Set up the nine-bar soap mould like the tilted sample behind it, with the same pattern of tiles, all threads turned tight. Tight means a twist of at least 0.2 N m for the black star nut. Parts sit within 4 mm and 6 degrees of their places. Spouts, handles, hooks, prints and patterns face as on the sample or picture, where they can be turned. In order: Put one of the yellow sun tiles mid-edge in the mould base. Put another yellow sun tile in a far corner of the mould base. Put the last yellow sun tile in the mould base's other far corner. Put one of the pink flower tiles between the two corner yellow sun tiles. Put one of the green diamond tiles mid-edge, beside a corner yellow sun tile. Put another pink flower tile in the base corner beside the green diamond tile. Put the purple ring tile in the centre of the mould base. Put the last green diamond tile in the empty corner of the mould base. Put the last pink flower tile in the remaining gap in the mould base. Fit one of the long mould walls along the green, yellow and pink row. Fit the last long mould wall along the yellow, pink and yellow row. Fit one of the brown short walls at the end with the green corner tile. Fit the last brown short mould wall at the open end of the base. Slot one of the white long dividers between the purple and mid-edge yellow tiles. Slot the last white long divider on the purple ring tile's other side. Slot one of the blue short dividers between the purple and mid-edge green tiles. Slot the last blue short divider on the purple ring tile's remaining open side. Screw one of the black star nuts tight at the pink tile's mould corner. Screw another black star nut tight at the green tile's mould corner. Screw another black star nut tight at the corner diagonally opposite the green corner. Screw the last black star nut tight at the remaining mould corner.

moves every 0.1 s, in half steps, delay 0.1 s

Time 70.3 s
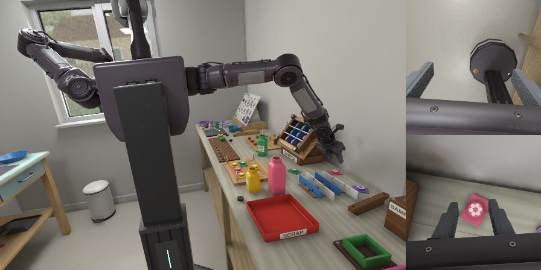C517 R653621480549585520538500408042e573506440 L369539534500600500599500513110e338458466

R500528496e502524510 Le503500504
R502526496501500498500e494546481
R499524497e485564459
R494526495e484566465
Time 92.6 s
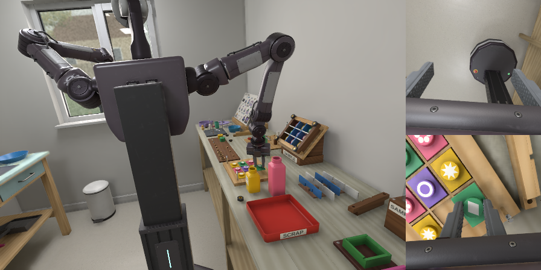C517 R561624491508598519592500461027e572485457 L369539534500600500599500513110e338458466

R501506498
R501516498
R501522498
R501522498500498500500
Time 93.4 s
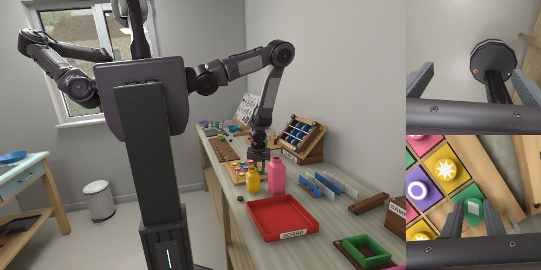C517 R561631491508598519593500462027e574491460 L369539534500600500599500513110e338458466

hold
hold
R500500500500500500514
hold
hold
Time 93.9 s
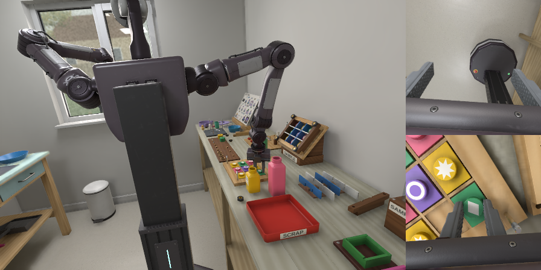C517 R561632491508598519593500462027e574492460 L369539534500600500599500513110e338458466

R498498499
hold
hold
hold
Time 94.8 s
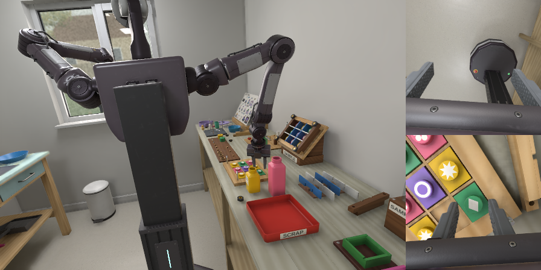C517 R561624491508598519593500462041e573487458 L369539534500600500599500513110e338458466

R494380517
R490380533
R485394562
R481416587
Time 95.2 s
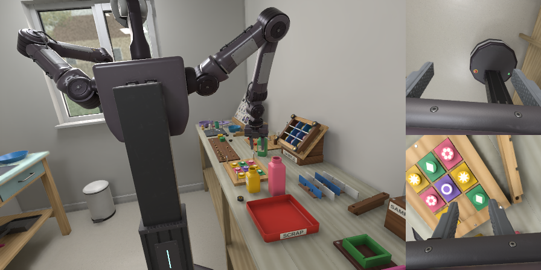C517 R559599497508598519593500462041e563468446 L369539534500600500599500513110e338458466

R478450607
R476480620
R476496620
R477504609
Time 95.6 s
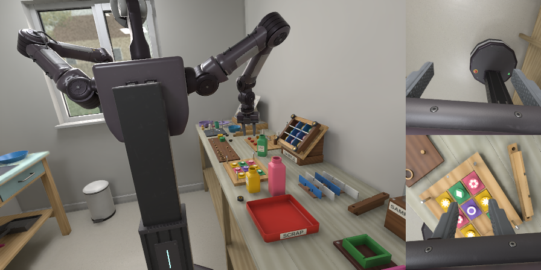C517 R554590521508598519593500462041e566471452 L369540534500600500599500513110e338458466

R481508578
R487510545
R493506519
hold
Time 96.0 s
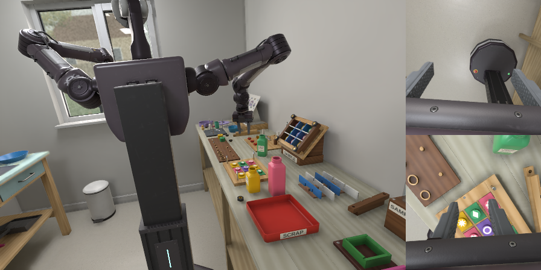C517 R551592537507598518593500462041e572486464 L369540534500600500599500513110e338458466

hold
hold
hold
B502500500
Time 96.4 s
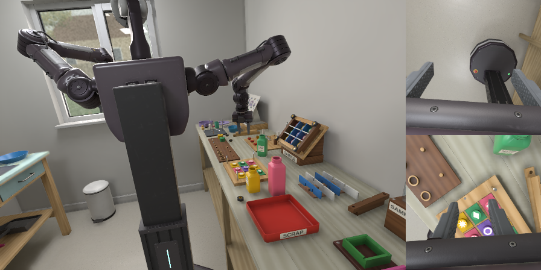C517 R551592537508598519593500462041e572487464 L369539534500600500599500513110e338458466

B505500500
B509500500
B513500500
B517500500
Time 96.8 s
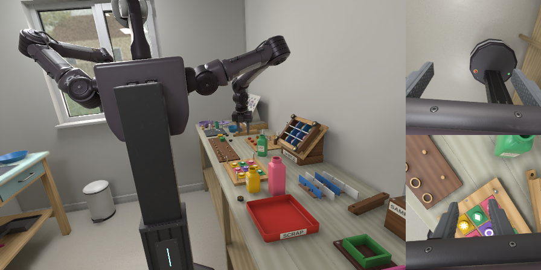C517 R551592539508598519593500462041e572488466 L368539536500600500599500513110e337458468

B521500500
B524500500
B527500500
B530500500
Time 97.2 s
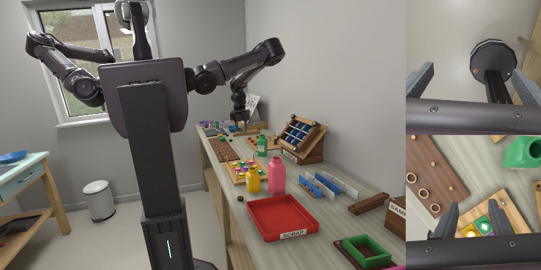C517 R550592549508598519593500462041e571488475 L367540546500600500599500513110e336458477

B533500500
B536500500
B539500499
B542500499
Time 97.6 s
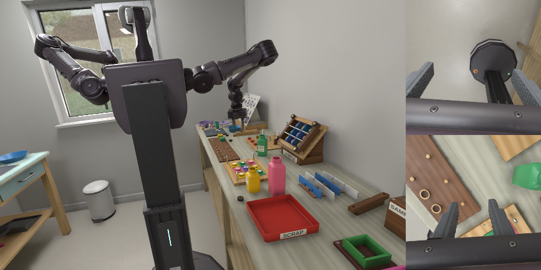C517 R548592564508598519593500462041e569488489 L365539561500600500599500513110e334458491

B544500500
B546500500
B548500500
B550500500
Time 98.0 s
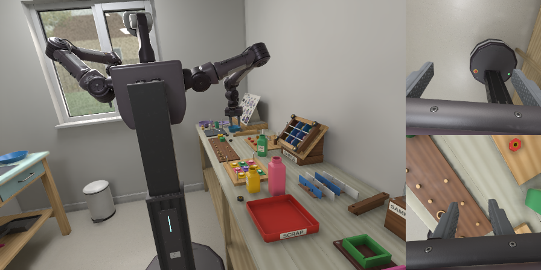C517 R545592584508598519593500462041e567488508 L363540581500600500599500513110e332458510

B552500500
B553499499
B554499499
B554500500
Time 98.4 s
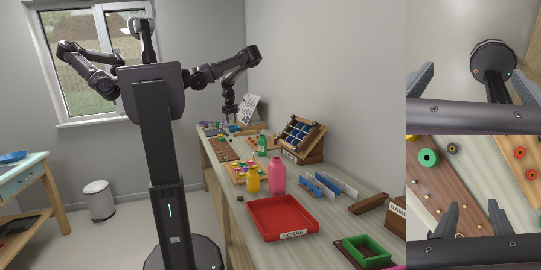C517 R542592606508598519592500462041e564488531 L360540604500600500599500513110e329458533

B555501500
B555500500
B555500500
B555500500
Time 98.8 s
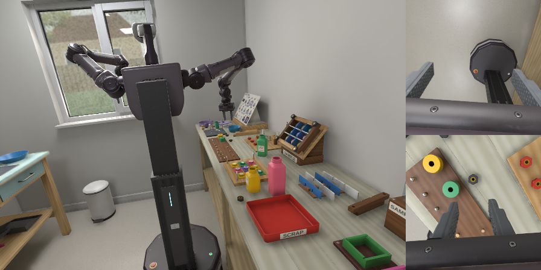C517 R539592630508598519592500462041e560487555 L357540628500600500599500513110e326458557

R499498497 B555500500
B554500500
B553500499
B552500499
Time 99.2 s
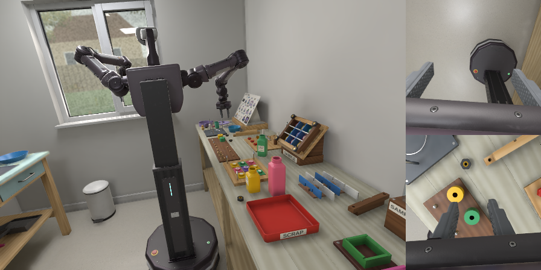C517 R536592654508598519592500462041e557487579 L354540652500600500599500513110e322458581

B550500500
B548500500
B547499500
B545499500
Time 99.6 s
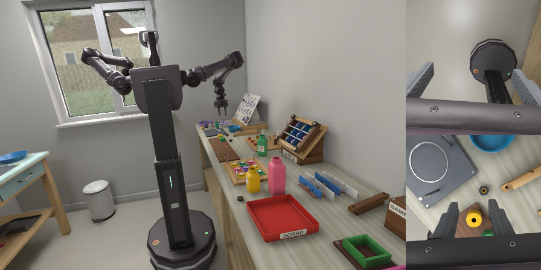C517 R533592676508598519592500462041e554487600 L351540674500600500599500513110e320458603

B542500500
B539500499
B536500500
B533500500
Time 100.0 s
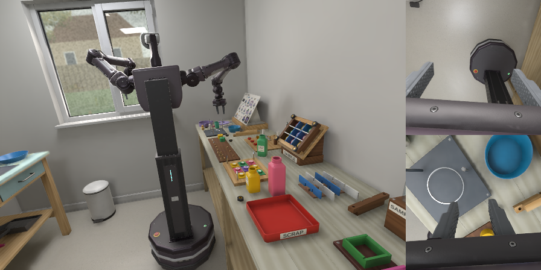C517 R531592694508598519592500462041e552487619 L349540692500600500599500513110e317458622

B531500500
B528500500
B524500500
B521500500
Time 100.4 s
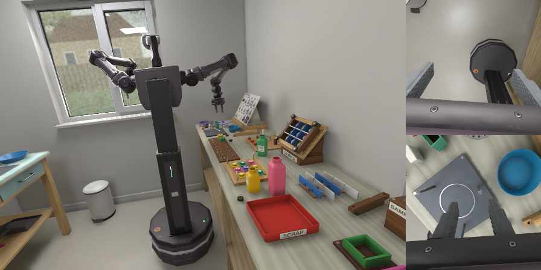C517 R529592707508598519592500462041e550487633 L347540705500600500599500513110e315458635

B517500500
B513500500
B510500500
B506500500
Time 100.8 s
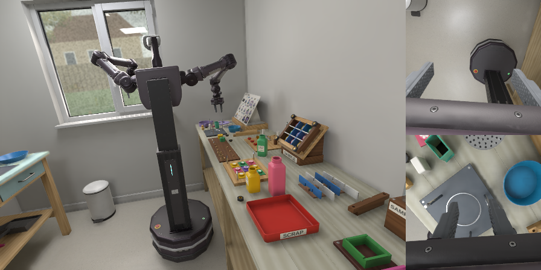C517 R528592714508598519592500462041e549487640 L346540712500600500599500513110e314458643

hold
hold
hold
R495508515500494500500
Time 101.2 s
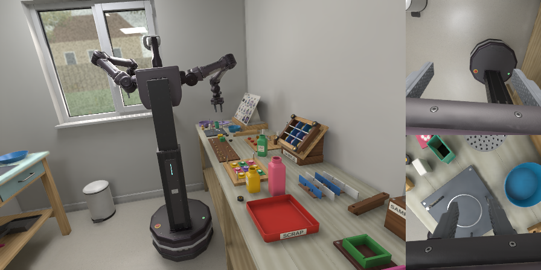C517 R528592715508598519592500462041e549487642 L346539712500600500599500513110e314458644

R487520540497488501500
R483520561492480503500
R483512574490474502500
R480508571490472502500e480646566
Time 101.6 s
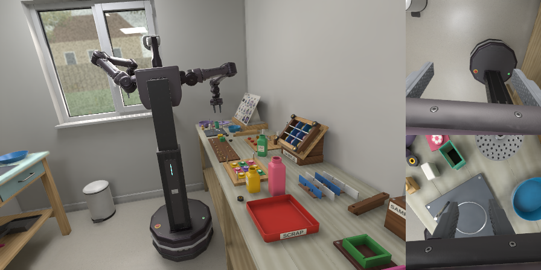C517 R526595725505599516596500473041e551501648 L346540713500600500599500513110e315458645

R479504555490474502500e473582567
R482498545494478499500e476528562
R484498537496482500500e478504558
R486500538496482500500e477492560
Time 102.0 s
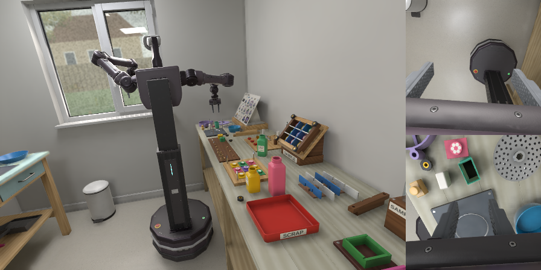C517 R522597737501600510600500491041e547521661 L346539713500600500599500513110e314458644

R488500541496482500500e474488561
R488512552493480501500e463494569
R480540571491472500500e440504593
R479568579492470498500e421506604
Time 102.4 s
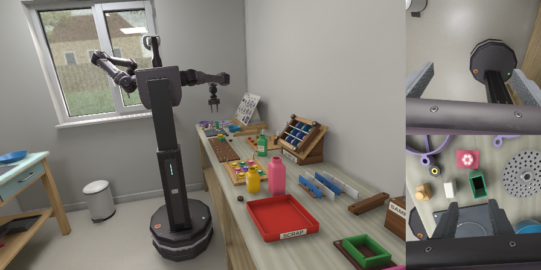C517 R519599748499600504600501506041e541519673 L346539712500600500599500513110e314458644

R484590559495480497500e424514585
R491592531498490499500e441530551
R496574507
R500546496
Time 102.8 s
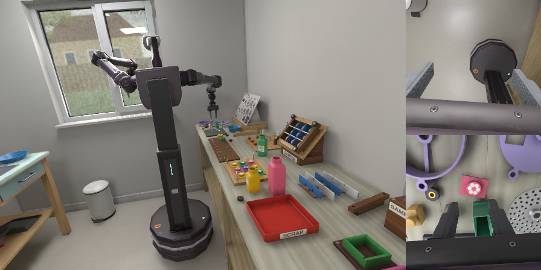C517 R516618760500600499598500520041e527522690 L346540713500600500599500513110e314458644

R501520494
hold
hold
hold
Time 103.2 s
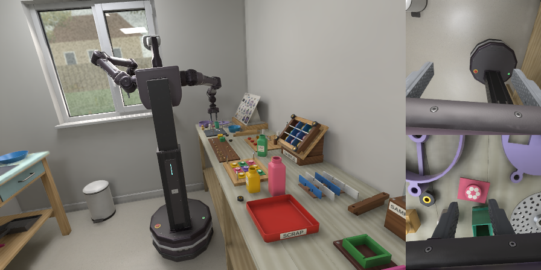C517 R517622760499600500598500520041e525525691 L346539712500600500599500513110e314458644

hold
R498514495501500498500
R500532496
R499546497
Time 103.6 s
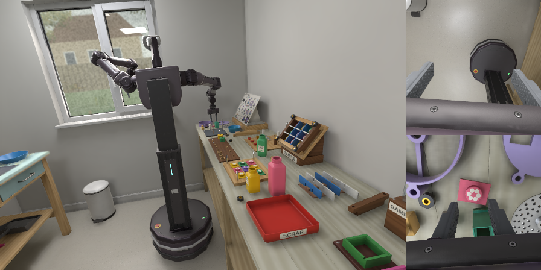C517 R516625760500600500598500520041e524526691 L346540712500600500599500513110e314458644

R498550499500502500500
R499542497
R499528497
R500512496
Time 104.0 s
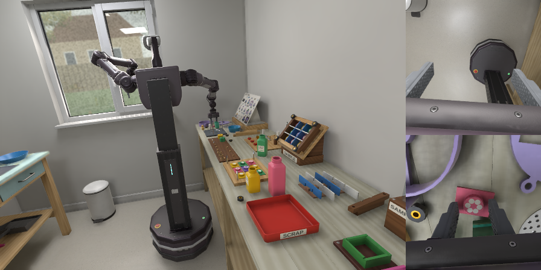C517 R517635760500600500598500519041e519531693 L346540713500600500599500513110e314458644

R498502495
hold
hold
R499496497500500500482
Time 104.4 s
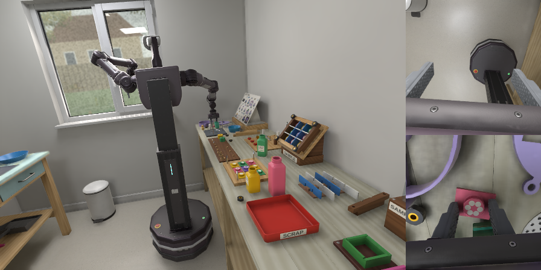C517 R516636760500600500598500519041e518532694 L346539712500600500599500513110e314458644

hold
R499498497
hold
hold
